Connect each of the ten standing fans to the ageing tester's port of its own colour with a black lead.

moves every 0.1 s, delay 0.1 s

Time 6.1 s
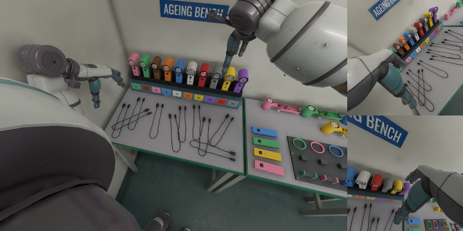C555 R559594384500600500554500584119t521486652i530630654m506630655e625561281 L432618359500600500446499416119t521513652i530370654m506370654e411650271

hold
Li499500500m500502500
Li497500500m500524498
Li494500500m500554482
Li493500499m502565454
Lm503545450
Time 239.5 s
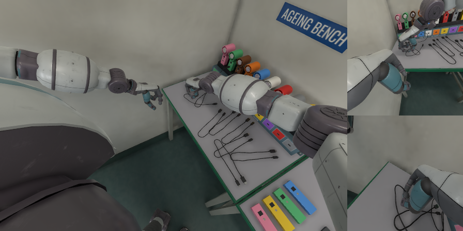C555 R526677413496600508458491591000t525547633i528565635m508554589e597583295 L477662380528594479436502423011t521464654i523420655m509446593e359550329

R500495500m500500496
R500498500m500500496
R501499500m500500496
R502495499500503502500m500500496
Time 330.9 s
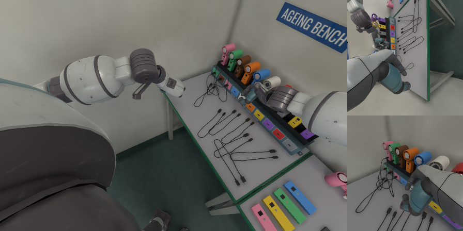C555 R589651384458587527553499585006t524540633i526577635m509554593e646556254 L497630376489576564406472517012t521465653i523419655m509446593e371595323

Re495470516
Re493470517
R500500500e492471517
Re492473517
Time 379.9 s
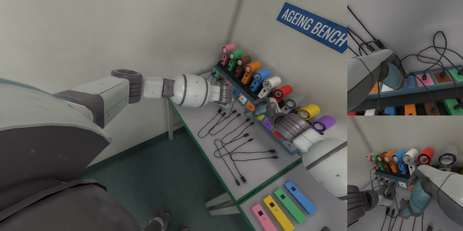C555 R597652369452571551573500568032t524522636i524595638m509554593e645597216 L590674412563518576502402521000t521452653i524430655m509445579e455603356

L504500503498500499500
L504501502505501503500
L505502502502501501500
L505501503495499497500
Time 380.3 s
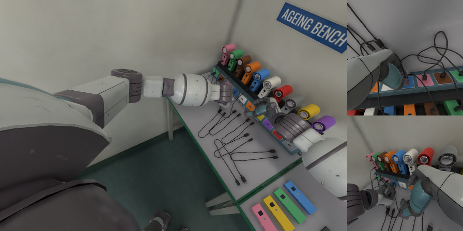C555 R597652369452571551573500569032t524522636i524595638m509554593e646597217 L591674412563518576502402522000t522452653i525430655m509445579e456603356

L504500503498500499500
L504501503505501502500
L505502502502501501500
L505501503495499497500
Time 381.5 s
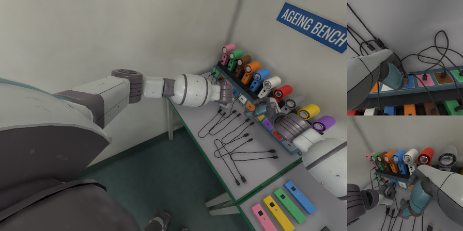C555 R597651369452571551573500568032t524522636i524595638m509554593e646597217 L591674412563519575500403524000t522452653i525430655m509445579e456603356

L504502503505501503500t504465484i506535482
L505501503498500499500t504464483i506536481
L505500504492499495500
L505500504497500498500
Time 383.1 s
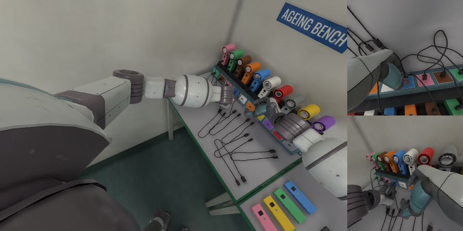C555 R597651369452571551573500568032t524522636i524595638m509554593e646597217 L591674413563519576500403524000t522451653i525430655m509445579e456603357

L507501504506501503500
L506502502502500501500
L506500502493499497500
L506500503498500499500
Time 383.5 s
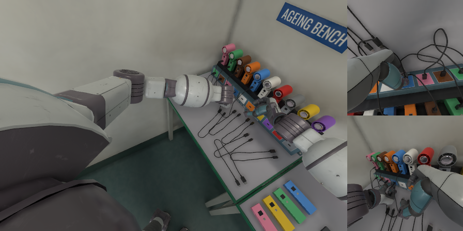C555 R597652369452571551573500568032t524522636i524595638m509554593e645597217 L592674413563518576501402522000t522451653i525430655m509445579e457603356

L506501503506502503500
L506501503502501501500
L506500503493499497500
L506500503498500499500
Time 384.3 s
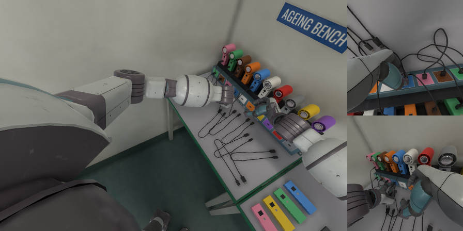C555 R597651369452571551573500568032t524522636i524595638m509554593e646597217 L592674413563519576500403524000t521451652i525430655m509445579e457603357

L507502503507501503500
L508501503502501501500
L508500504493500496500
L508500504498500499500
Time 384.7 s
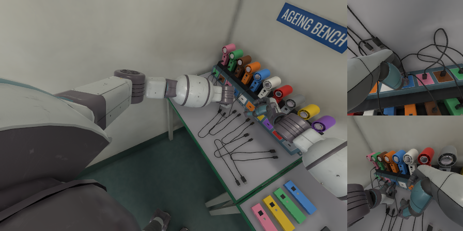C555 R597651369452571552573500568032t524522636i524595638m509554593e646597217 L592674413563519576501403524000t522451652i525430655m509445579e458603357

L508501504507501504500
L508501503505501503500
L508501504498500499500
L508500504496500497500
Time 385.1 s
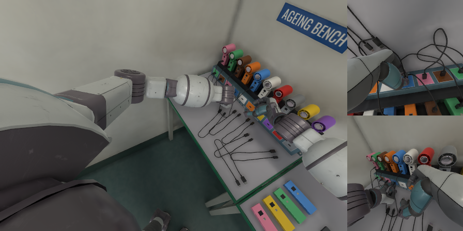C555 R597651369452571552573500568032t524522636i524595638m509554593e646597217 L592674413563518576502402521000t522451652i525430655m509445579e458603357

hold
hold
hold
L506500503
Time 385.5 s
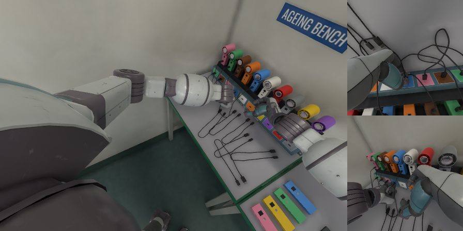C555 R597651369452571552573500568032t524522636i524595638m509554593e646597217 L592674413563519576500403524000t522451652i525430655m509445579e458603357

L503500502
L501500501
L500500500
L499500499
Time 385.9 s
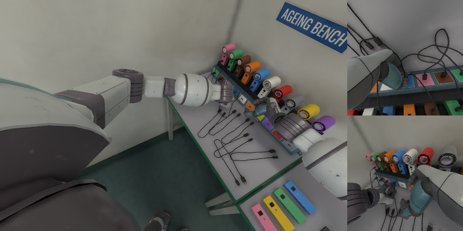C555 R597652369452571551573500568032t524522636i524595638m509554593e645597216 L591674413563519575500403524000t521451653i525430655m509445579e456603356

L498500499
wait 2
L499500499t504470487i505531485
L500500499t504472488i505529487
Lt503481492i503520491m500500503
Lt501499498i500503497m500502508
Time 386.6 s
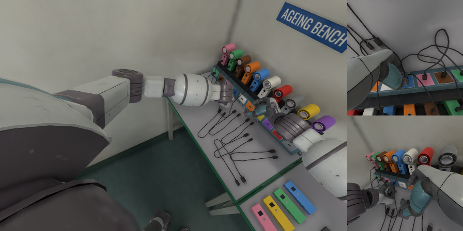C555 R597652369452571551573500568032t524522636i524595638m509554593e645597216 L591674413563519575500403524000t521452653i525430655m509445579e456603356

Lt501511501i499491500m500501511
Lt500513501i498490500m499500509
L499500500t500512501i498490501m499499506
Lt500505500i499496500
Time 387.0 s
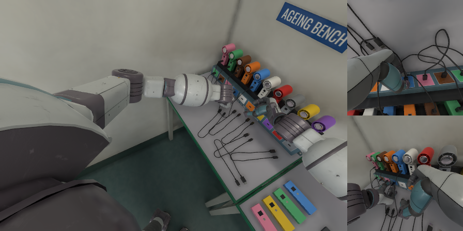C555 R597652369452571551573500569032t524522636i524595638m509554593e645597216 L591674413563519575500403524011t521464653i523420655m508446591e456603356

hold
Rt501502497i501498497 L499499498t500499500i500501500
Rt500506497i501495497 L495495490
Rt500509497i501492498 L488489481
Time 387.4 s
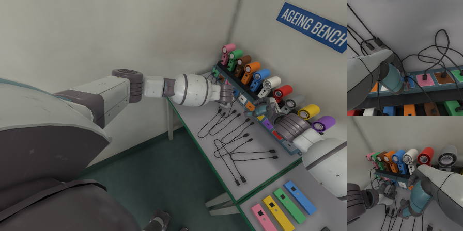C556 R597652369452571551573500569029t524524634i525592635m509554593e645597216 L590674411563519575500403524012t521465653i523420655m508445593e455603356

Rt500510499i501490500 L480479475
Ri501489500 L475469472
Rt500506500i500495500 L469458474
Rt500506500i500495500 L465452476500499500500
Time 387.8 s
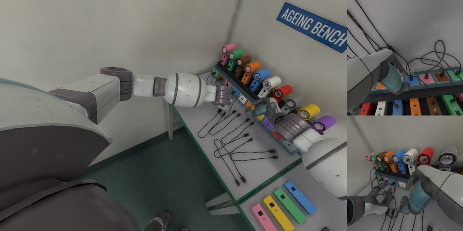C555 R597652369451571551573500569013t524534633i526580635m509554593e645597216 L581662400563519575500403524012t521465653i523420655m508445593e442600358

Rt500498500i500499500 L462451479497495498500
Rt500497499i501495498m500500498 L461455479493490494500
Rt500498500i500498500m499500500 L462466483487482489500
Rt500503500m500500501 L465476486482475486500
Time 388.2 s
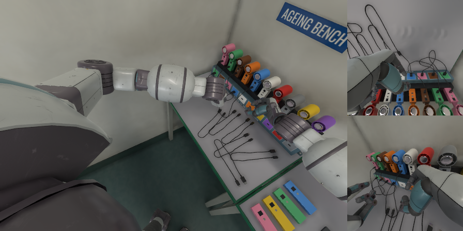C555 R597652369451571551573500569011t524534633i526576634m508554592e645597216 L565644393554522581489406532012t521465653i523420655m508445593e426594358

Rt500504501m500500501 L470485489480472484500
Rt500505500 L473488492480471483500
Rt501502499i501496499m500500499 L474492494479470483500
Rt500500499i500499500m500500501 L474492494479471483500
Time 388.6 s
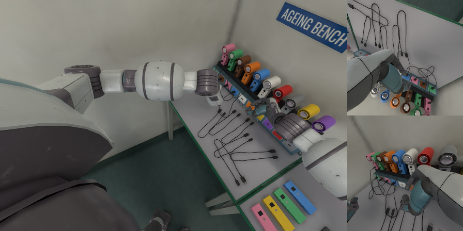C555 R597652369452571551573500569006t524539633i526576635m508554593e645597216 L552640389526538589453424545012t521465653i523420655m508445593e418598354

Rt500500499i500499500m500500501 L475492494480471484500
Rt500501500i500502500 L474492495480471484500
Rt500501501 L475493496480471484500
Ri500501500 L474493497480471484500
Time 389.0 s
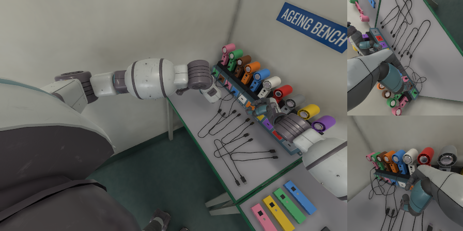C555 R597652369452571551573500569006t524539633i527576635m508554593e645597216 L540637386502560580421452537012t521465653i523420655m508445593e410601349

L473493497480472484500
L473493497480472483500
L473493497479471483500
L472493498479471484500
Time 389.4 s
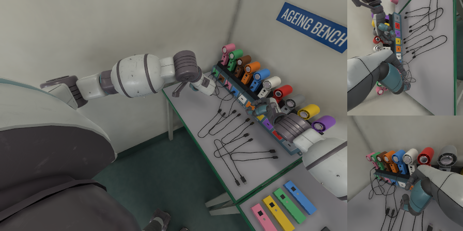C555 R597652369452571551573500569006t524539633i527577635m508554593e645597216 L529635384490581558403480511012t521465653i523420655m508445593e400601343

L471493498480471484500
L471495498480471484500
L470495498480472484500
L470495498480472484500
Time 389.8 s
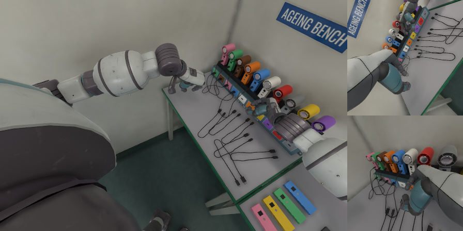C555 R597652369451571551573500569006t524539633i527577635m508554593e645597216 L517633382493596528404501473012t521465653i523420655m508445593e387600335

L469495498480471484500
L469496497479471484500
L469496497480472484500
L471496497481473485500
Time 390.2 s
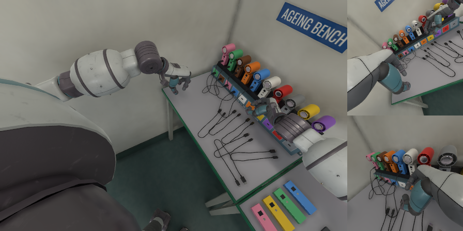C555 R597652369451571551573500569006t524539633i527577635m508554593e645597216 L505631379510599499424508436012t521465653i523420655m508445593e372594325

L474497497483477487500
L479498498486481489500
L485499499491486493500
L490500499494491496500
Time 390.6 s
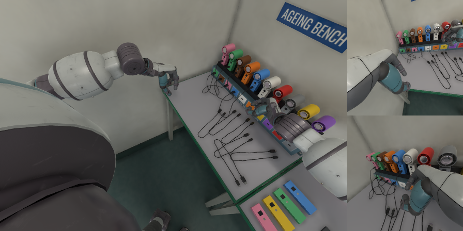C555 R597652369452571551573500569006t524539633i527577635m508554593e645597216 L497630378528595485446503416012t521465653i523420655m508445593e363592315

L496500499497496498500
L499500500
hold
hold
R493500499500495496500t500498500i500502500 L497510496500501500500
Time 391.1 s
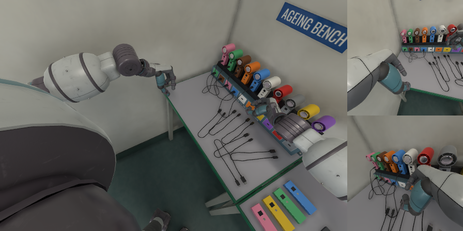C555 R597652369452571551573500568006t524539633i527577635m508554593e645597216 L496630377531594484449502414012t521465653i523420655m508445593e362592313

R485500498501489493500t500496500i499504500 L494520491500503500500
R476501497501482489500 L491532485500504500500
R471501496501477487500 L489538483500505500500
R465501495501473484500e511467522 L487546480500506500500
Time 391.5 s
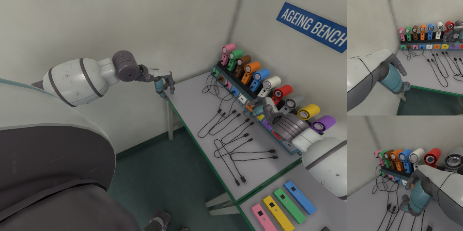C555 R590652368452576544559492580011t524536633i526580635m508554593e647592220 L493639373530594483445502416012t521465653i523420655m508445593e359593307

R461502494501470483500 L486548480500507500500
R458503494501468482500 L487543482500506500500
R458505493500468482500 L489535485500505500500
R457505493500468482500 L492525489500503500500
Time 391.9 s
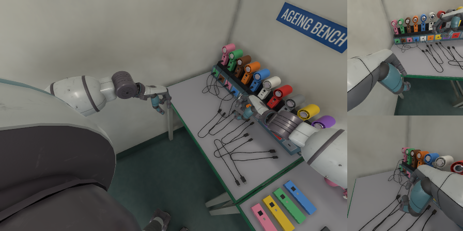C555 R576654365456585528524481595011t524536633i526581635m508554593e650581229 L489655366529594480439502421012t521465653i523420655m508445593e357594302

R458507493501468482500e494440559 L495516493500502500500
R457510493501468482500e486438566 L497508497
R457513493500468481500e476438570 L499503499
R457518493500469482500e466443572
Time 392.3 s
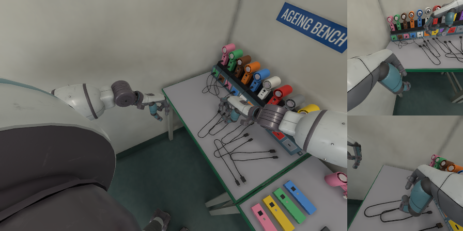C555 R557658360472595513470479593011t524536633i526581635m508554593e645555256 L486663362528594480436502423012t521465653i523420655m508445593e355594299

R460521493500470483500e457449570
R468528493499475485500
R477528495500482489500
R487525497500490494500
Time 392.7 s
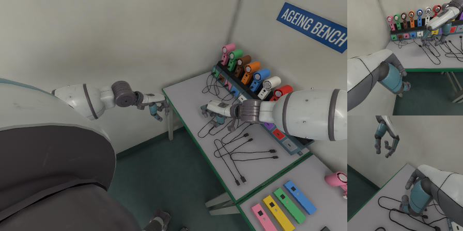C556 R544668358491599507434489575011t524536633i526581635m508554593e630543279 L487663363528594480436502423012t521465653i523420655m508445593e356594299

R495518498
R499509499
hold
hold
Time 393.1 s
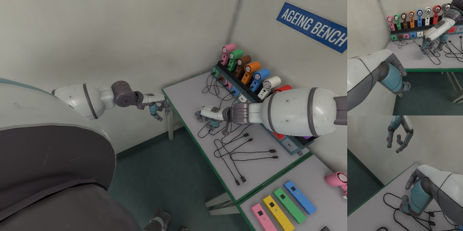C555 R541675357494600506430491571011t524536633i526581635m508554593e628546281 L486663363528594480436502423012t521465653i523420655m508445593e355594299

hold
R500516499
R501530497500499499500
R501532496
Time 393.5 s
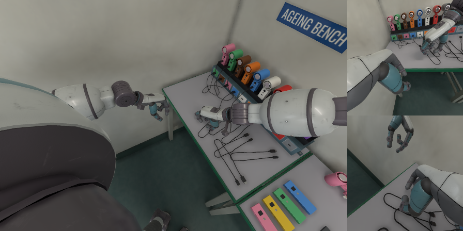C555 R542678357494600506430491571011t524536633i526581635m508554593e627551282 L487663363528594480436502423012t521465653i523420655m508445593e356594299

R501518500
R501510501
R499509499
hold
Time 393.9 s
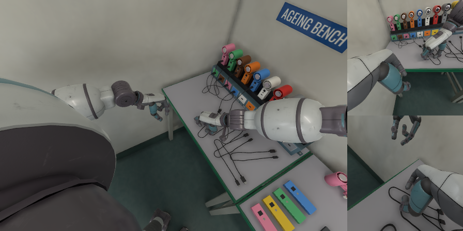C555 R542686356495600506429492570011t524536633i526581635m508554593e626555281 L486663363528594480436502423012t521465653i523420655m508445593e355594299

Rt500502500i500498500
R500504501500500501500t501505501i501495500
hold
Rt501501501i501495500 L500500501
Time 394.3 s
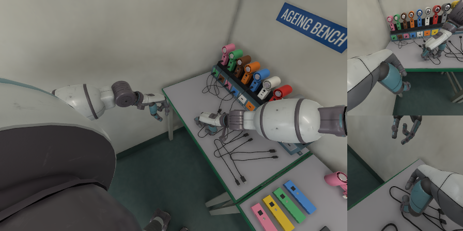C555 R542686356495600506429492570009t524537633i526577635m508554593e626555282 L486663363528594480436502423012t521465653i523420655m508445593e356594299

Rt500498500i500495500
R499504501i500495500
Ri500495500
Ri501495500
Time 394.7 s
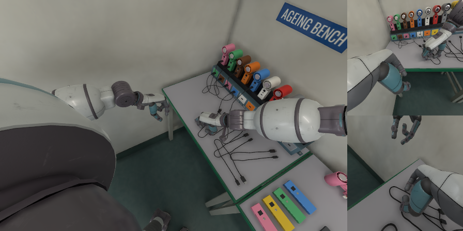C555 R542686356495600506429492570007t523536632i527571635m508554593e626555282 L486663363528594479436502423012t521465653i523420655m508445593e356594299

Ri501495500
Ri501495500
Ri500495500
Ri500496499
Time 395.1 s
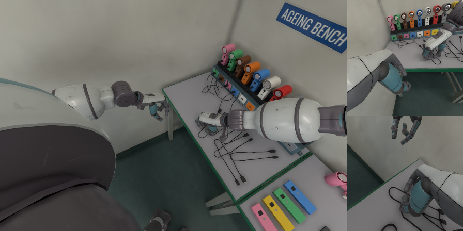C555 R542686356495600506429492570004t524535632i528565635m508554593e626555282 L486663363528594480436502423012t521465653i523420655m508445593e356594299

Rt501504500m500500498
Rt501508498i501495496m500499496
Rt502511497i502492495
Rt502511497i502492496m500500496
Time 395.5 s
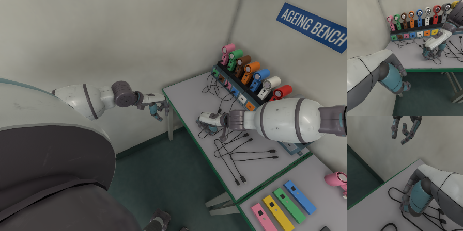C555 R542686356495600506429492570000t524539632i529560633m509554591e626555282 L486663363528594480436502423012t521465653i523420655m508445593e355594299

Rt501510498m500500496
Rm500500496
Rt501510497m500500496
Rm500500496
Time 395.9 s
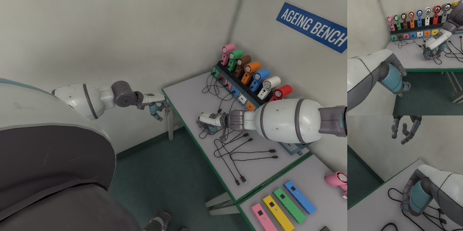C555 R542686356494600506429492570000t524541632i529558633m509554586e626555282 L486663363528594480436502423012t521465653i523420655m508445593e355594299

R499499501t501510496i501495496m500500496
R499494501m500500496
R499488501m500501497
R498485500t501510496
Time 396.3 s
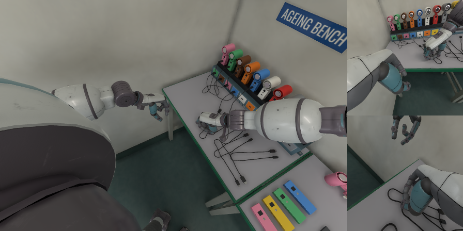C555 R542685356494600506429492570000t524542633i530559633m509554580e627554281 L486663363528594479436502423012t521465653i523420655m508445593e355594299

R492488496m500502499
R484493492500501500500
R475494487499503501500
R468490483499506502500e508522488
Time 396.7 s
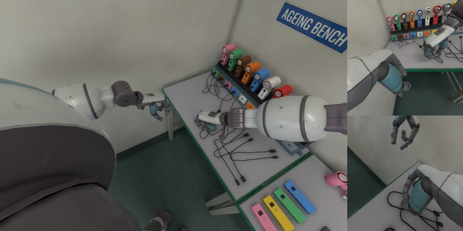C555 R538680354494600506430492571000t524543633i530559633m509556579e628554280 L486663363528594479436502423012t521465653i523420655m508445593e355594299

R463486478499509503500e511533480
R460483473500512504500e512543474
R461478471500515505500e509544473
R462475471500516505500e505542476
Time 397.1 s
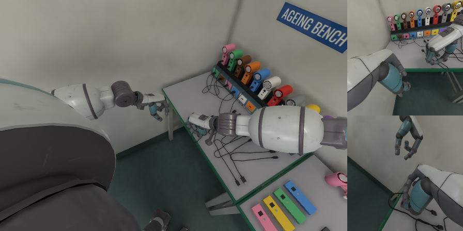C556 R522674344491599506441490580000t524543633i530559633m509556579e632569271 L486663363528594479436502423012t521465653i523420655m508445593e355594299

R464471473499515505500
R466468474499514505500
R468465475499513505500
R470463475500513504500e491520500
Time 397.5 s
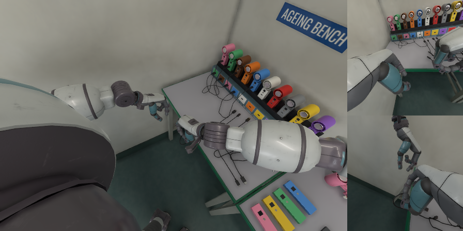C555 R508661333485599507460488591000t524543633i530559633m509556579e632581265 L486663363528594480436502423012t521465653i523420655m508445593e355594299

R473460477500513504500e489514505
R477457479499513504500e488510508
R485453484499514505500e491504509
R493451487499514505500e493498510
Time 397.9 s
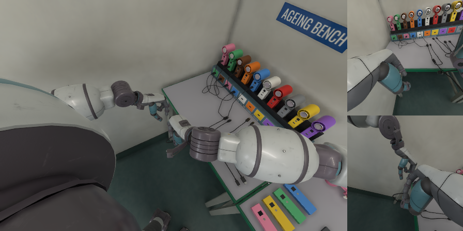C555 R498644325480598509478487597000t524543633i530559633m509556579e628586267 L486663363528594480436502423012t521465653i523420655m508445593e355594299

R504449493499514504500e498491508
R513450499499514504500e503486504
R525456505498515504500e511484495
R535464510498515505500e518484487 L502501500
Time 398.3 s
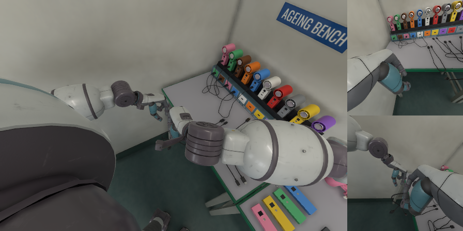C555 R501623322476596513500487599000t524543633i530559633m509556579e629581268 L486663363528594480436502423012t521465653i523420655m508445593e355594299

R543472514499515505500e522485478 L511499500
R548480516499516505500e524487474 L522499499500499500500
R550484518499516504500e523488471 L534497498500497500500
R551488518499515504500e521490470 L543498497500496500500
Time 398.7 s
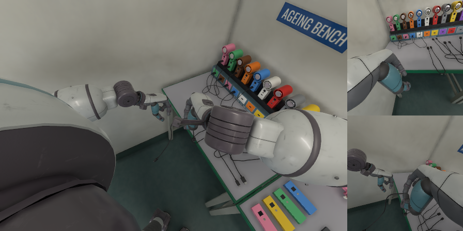C555 R518612328472595516522490597000t524543633i530559633m509556579e639576258 L492662362528594480437502422012t521465653i523420655m508445593e361602300

R550490518499515504500e519491470 L551496498500496500500
R551492518499515504500e518493471 L556497498500496500500
R551493519499515505500e515493472 L558496498500495500500
R551495519499515504500e514494473 L558497497500495500500
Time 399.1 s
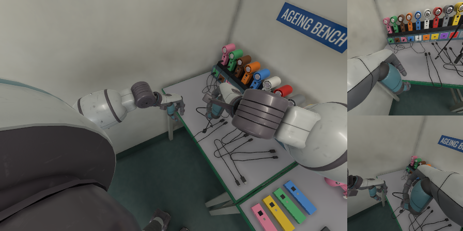C555 R539608336470593521543493590000t524543633i530559633m509556579e647573246 L513661362530594481442502419012t521465653i523420655m508445593e380622302

R550495518500514504500e512494476 L557495498501495500500
R547496517500513504500e510495479 L555496498501495500500
R541499515500512504500e508497483 L547498498500496500500
R533497513500509502500 L539496499500497500500
